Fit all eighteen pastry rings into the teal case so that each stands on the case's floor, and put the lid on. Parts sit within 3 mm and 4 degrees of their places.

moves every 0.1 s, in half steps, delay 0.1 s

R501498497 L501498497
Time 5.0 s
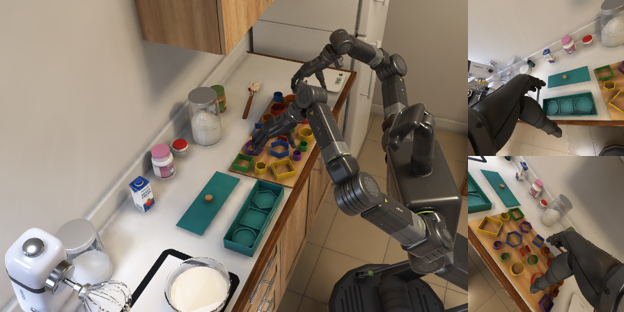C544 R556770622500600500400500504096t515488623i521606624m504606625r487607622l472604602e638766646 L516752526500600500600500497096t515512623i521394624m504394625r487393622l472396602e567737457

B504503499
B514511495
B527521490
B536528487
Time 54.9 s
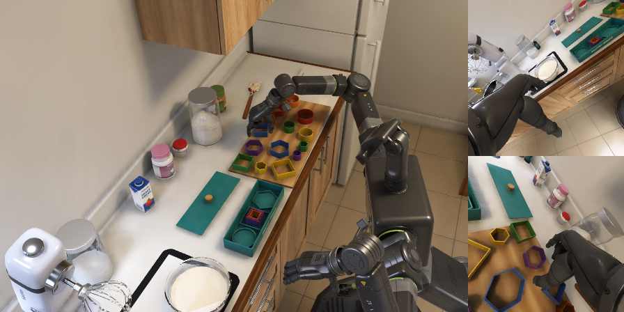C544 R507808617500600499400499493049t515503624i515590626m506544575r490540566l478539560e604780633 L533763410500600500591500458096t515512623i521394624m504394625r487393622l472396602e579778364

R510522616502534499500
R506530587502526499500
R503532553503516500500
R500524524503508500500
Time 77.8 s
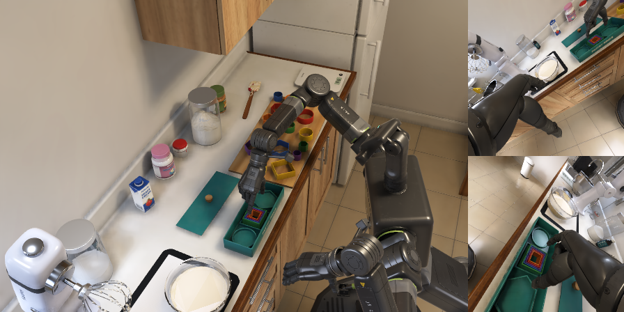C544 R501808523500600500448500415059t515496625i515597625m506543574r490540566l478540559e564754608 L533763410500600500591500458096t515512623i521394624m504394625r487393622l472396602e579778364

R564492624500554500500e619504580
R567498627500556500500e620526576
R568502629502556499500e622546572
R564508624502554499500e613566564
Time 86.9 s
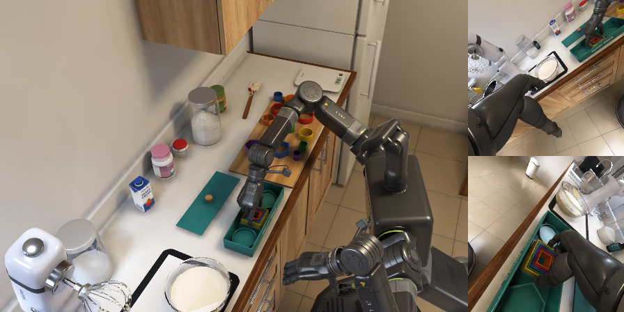C544 R498825515500600501458501409048t515503624i515587625m506545563r490543555l478542551e551761599 L533763410500600500591500458096t515512623i521394624m504394625r487393622l472396602e579778364

Ri501486500
Rt500507500i500493500
Rt500499500i500501500
hold
Rt500498500i500501500
Rt500498500i500502500
Rt500497500i500503500
Rt500495500i500508500m500499505r500499502l500499501
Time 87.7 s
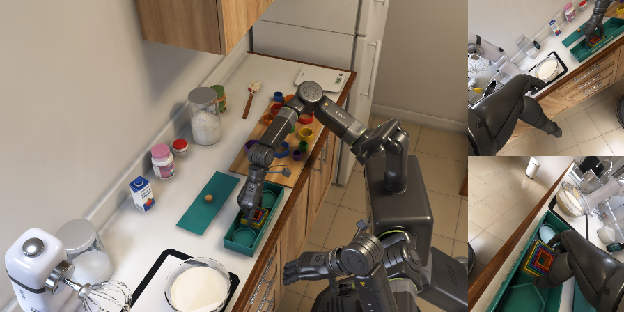C544 R498825515500600501458501409053t515500624i515590625m506545563r490543555l478542551e551761599 L533763410500600500591500458096t515512623i521394624m504394625r487393622l472396602e579778364

Rt500497500m500499506r500498506l501498505
Rm500500506r500498504l500498504
Rm500500506r500499507l501498506
R503494503m500499505r500499505
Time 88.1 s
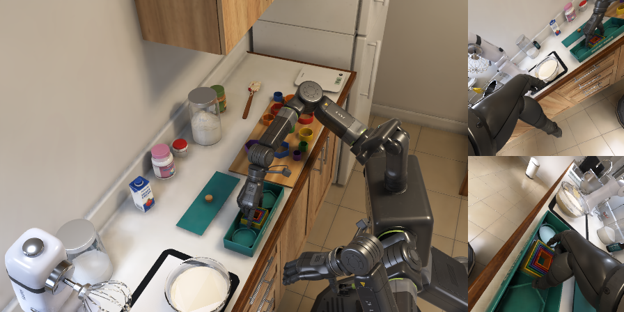C544 R498825515500600501458501409059t515496624i515597625m506545570r490541561l478539555e551761599 L533763410500600500591500458096t515512623i521394624m504394625r487393622l472396602e579778364

R503488503m500499504r500499505l501500504
R501470502r500500502
R501448502m500500501r500500501
R503436500
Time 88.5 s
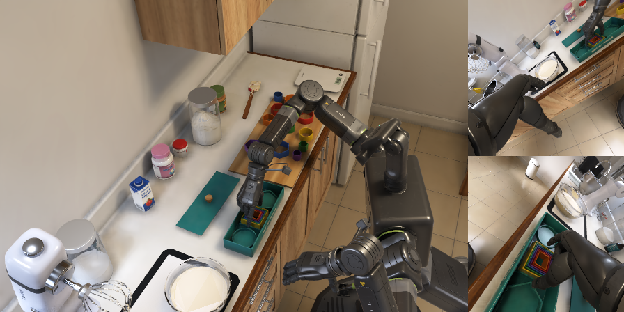C544 R497817515500600501458500409059t515496624i515597625m506544574r490540566l479539559e552759599 L533763410500600500591500457096t515512623i521394624m504394625r487393622l472396602e579778364

R503440500e506492500
R501458502e503496500
R501478504
hold
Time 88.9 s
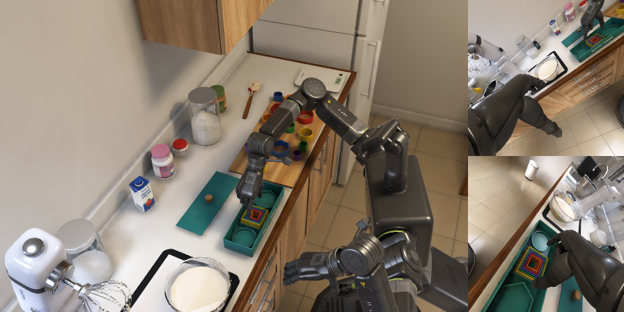C544 R498810515500600501458500409059t515496624i515597625m506544574r490540566l479539559e553757599 L533763410500600500591500457096t515512623i521394624m504394625r487393622l472396602e579778364

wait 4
R501498502
hold
hold
R507492508t500506500i500494500
R513486518498502501500t500511500i500489500
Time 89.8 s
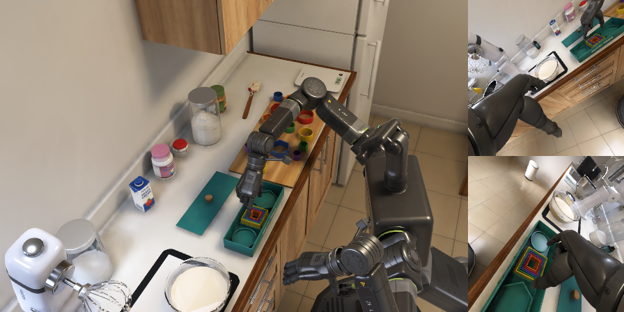C544 R498810515500600501458501409057t515498624i515596625m506544574r490540566l479539559e553757599 L533763410500600500591500458096t515512623i521394624m504394625r487393622l472396602e579778364

R526482543498508501500t500512500i500488500
R541482570499516498500t500511500i500488500
R554486593500520500500t500502500i500498500
R561494605500522500500t501506500i501494500m500500499r500500499l500500499
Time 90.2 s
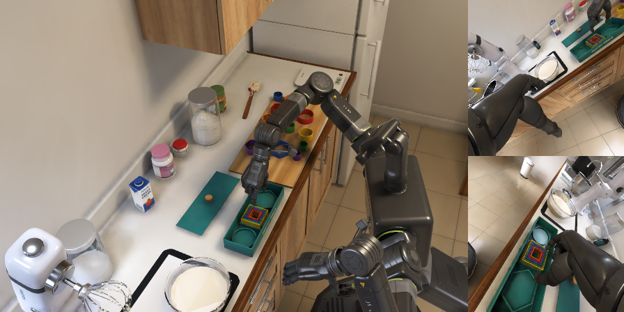C544 R505807528499600500449500414037t515511624i515582626m506544574r490540566l479539559e565756610 L533763410500600500591500457096t515512623i521394624m504394625r487393622l472396602e579778364

R564498608500522500500t500502500i500497500m500500501r500500501l500499500
R566500607500522497500t500503500i500496500
R564500608502522499500t500500499m500500501r500500501l500500501e605554568
R564498608502524499500t500506499i500493499m500500499r500500499l500501499e605570560
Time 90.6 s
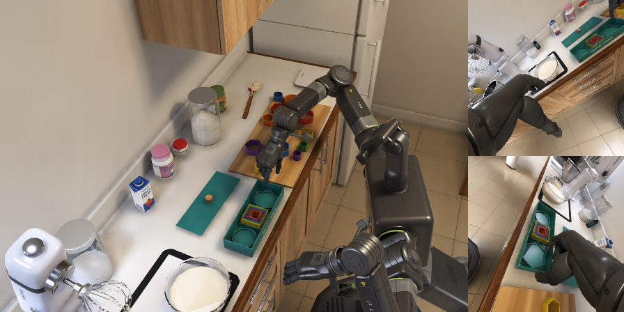C544 R518807550499600500436499423033t515513624i515579626m506544575r490540566l478539559e586764626 L533763410500600500591500458096t515512623i521394624m504394625r487393622l472396602e579778364

R564498608502524499500t500501500i500499500m500500499r500500499l501500500
R563498610502524499500t500501501i500501500
R564500611502522499500m500500501
R564500611502522499500
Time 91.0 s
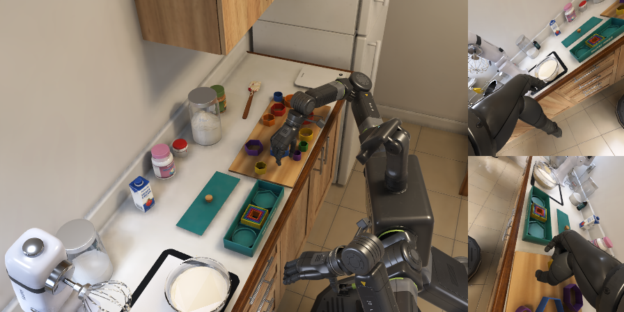C544 R531807572499600500424499435031t515515625i515578625m506543574r490540566l479539559e608782634 L533763410500600500591500457096t515512623i521394624m504394625r487393622l472396602e579778364

R564500611500524497500
R561502608500524497500
R559512602502522499500
R552524595503518497500e552582481
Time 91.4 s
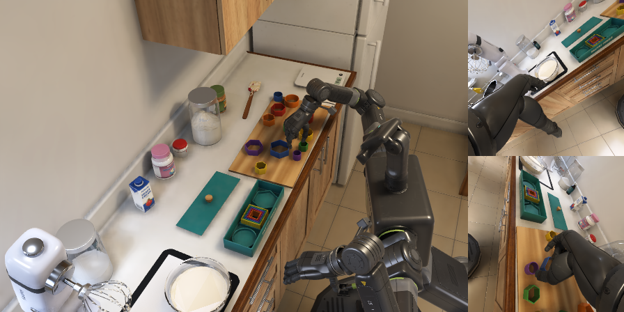C544 R546809596498600499414498450031t515515625i515578625m506544575r490540566l479539559e622805633 L534763410500600500591500457096t515512623i521394624m504394625r487393622l472396602e579778364

R539532570503514497500
R524532543503510497500
R510522521
R502512509
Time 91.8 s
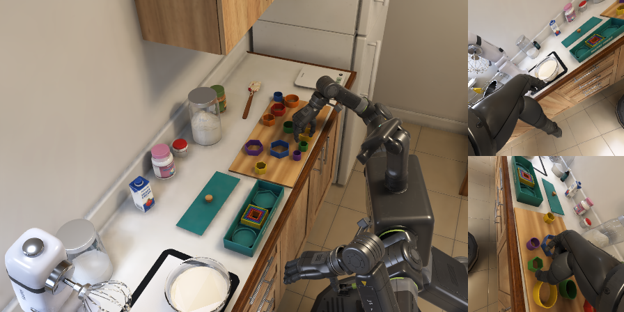C544 R550815604499600500411499455031t515515625i515578625m506544575r490540566l479539559e628815630 L534762410500600500591500458096t515512623i521394624m504394625r487393622l472396602e579778364

hold
hold
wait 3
R496500498
hold
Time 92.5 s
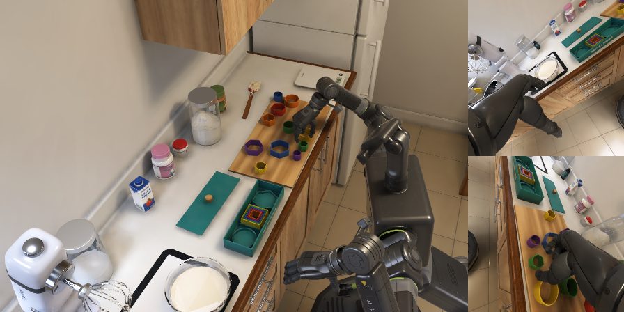C544 R550815604500600500411500455031t515515625i515578625m506544575r490540566l479539559e629815630 L534762410500600500591500457096t515512623i521394624m504394625r487393622l472396602e579778364

hold
hold
R497506500
R497514500
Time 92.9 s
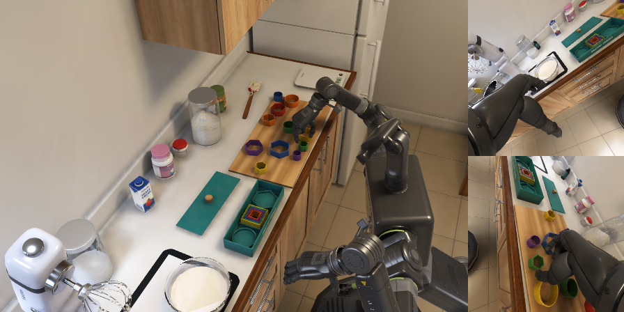C544 R550815604500600500411500455031t515515625i515578625m506544575r490540566l479539559e629815630 L534762410500600500591500457096t515512623i521394624m504394625r487393622l472396602e579778364

R497522500499500498500
R497528500
R497530500
R499526498
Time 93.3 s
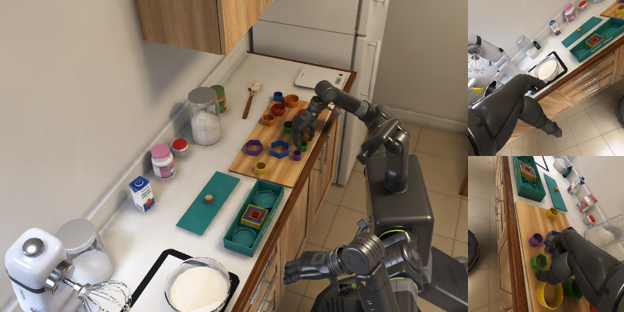C544 R549821604500600500411500455031t515515625i515578625m506544575r490540566l479539559e630818628 L534763410500600500591500458096t515512623i521394624m504394625r487393622l472396602e579778364

R499518498
R500510500
R498504501
hold
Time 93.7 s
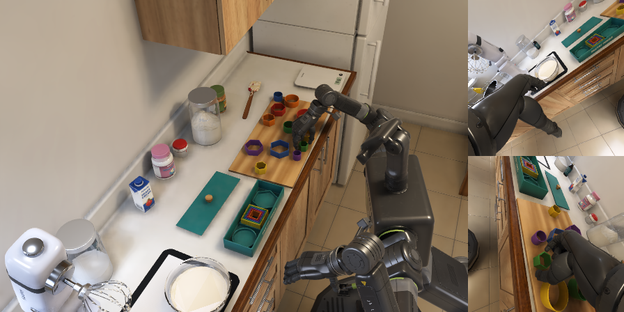C544 R550824604500600500411500455031t515515625i515578625m506544575r490540566l479539559e632819627 L534762410500600500591500458096t515512623i521394624m504394625r487393622l472396602e579778364

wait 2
Rt500507500i500495500
Rt500512500i500489500
Rt500513500i500488500
Rt500504499i500497500m500500499
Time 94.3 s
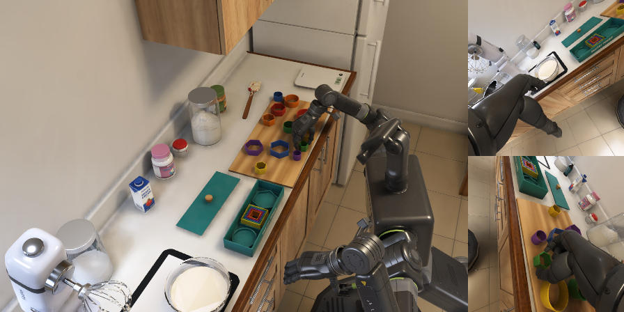C544 R549824604500600500411500455018t515524625i515570626m506544575r490540566l479539559e632819627 L534762410500600500591500458096t515512623i521394624m504394625r487393622l472396602e579778364

Rt501507498i501494498m500500498r500500499l500501499
Rt501512497i502488497m500500497r500500497l500500497
R499496498t501514497i502486497m500500497
R499490498t501514497i501486497m500500497r500500497l501500497
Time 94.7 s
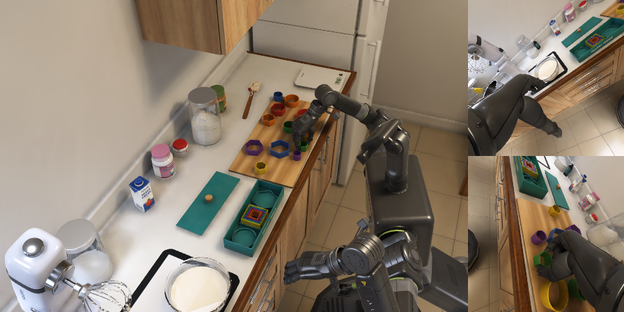C544 R549824604500600500411500455016t515525624i516569625m506544572r490540564l479539557e631819627 L534762410500600500591500458096t515512623i521394624m504394625r487393622l472396602e579778364

R500474500t501515496m500500497r500500497l501501497
R498450501m500500497
R495434494m500500497r500500497l500500498
R486432480500498500500t501514497m500500497r500501497l500500498
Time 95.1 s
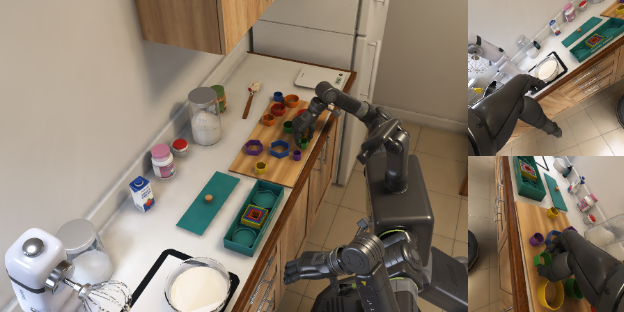C544 R549817604500600500411500455016t515526624i515569625m507544568r490540561l479540554e628815630 L534762410500600500591500458096t515512623i521394624m504394625r487393622l472396602e579778364

R473446460
R458466433500496500500i502486496m500500497r500501498l500501498
R446484412500494500500
R437494402500494500500m500501498r500501498l500501499
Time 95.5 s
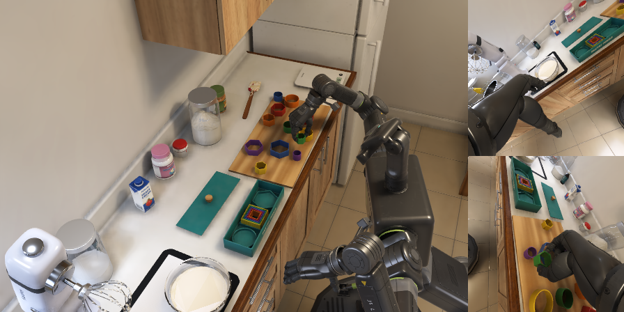C544 R543807594500600500412500453016t515525624i515569625m507544565r490541558l479540552e619800634 L534762410500600500591500458096t515512623i521394624m504394625r487393622l472396602e579778364

R434498396498494501500
R434500396498494501500
R434500396498494501500m500501499r499501499l500501499e420400487
R434500396498494501500e410406475
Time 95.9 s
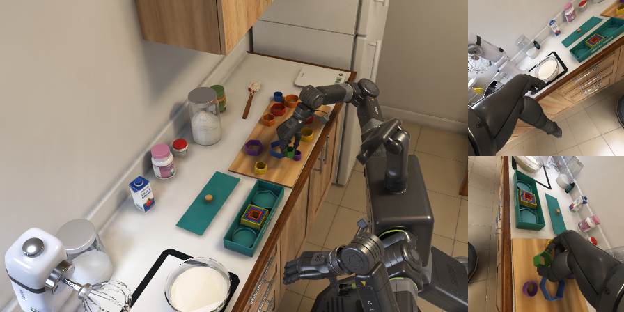C544 R530807573501600501414501449016t515525624i515569625m507545564r490542556l478541551e605778633 L534763410500600500591500458096t515512623i521394624m504394625r487393622l472396602e579778364

R434502396498492501500e402414463
R436500397498494501500e402418450
R437504399498494501500e406430446
R441512403497494503500e410446441
